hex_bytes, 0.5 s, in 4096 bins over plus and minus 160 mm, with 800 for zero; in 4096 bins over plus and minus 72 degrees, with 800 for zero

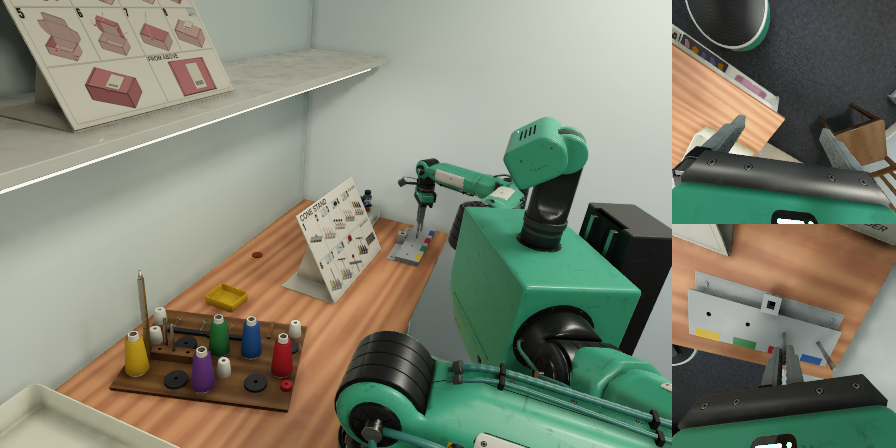R 392 776 1709, 1 100 0, -7 0 100, 7. L 65 495 297, 0 100 0, 6 0 -100, 110. Base. Camera 881, 4 43 90, 100 -8 0

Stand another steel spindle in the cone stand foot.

7FD7EF8EA800800800FFF801809804800800800000800800800
